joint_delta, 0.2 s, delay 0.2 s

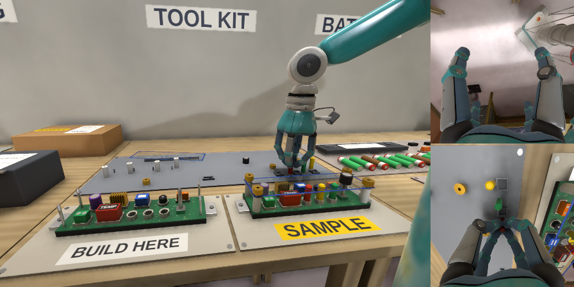R joints 60 112 -82 126 93 -60 -68, 292 -488 887, 1 0 -100, -11 99 -1, 6, tips 0 -9 122, 10 0 122, 0 10 122, -10 0 122. L joints 88 103 -52 119 -59 108 -46, 311 398 1148, 0 0 -100, 0 -100 0, 126, tips 0 73 123, 73 0 123, 0 -73 123, -73 0 123. Torso joints 420. Base. Head -46 17. Camera 142 -67 1058, 67 -69 -29, -72 -70 0

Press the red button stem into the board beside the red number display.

R503504503502505495498494t500520487i472500478m500472480r527500480 B500500500
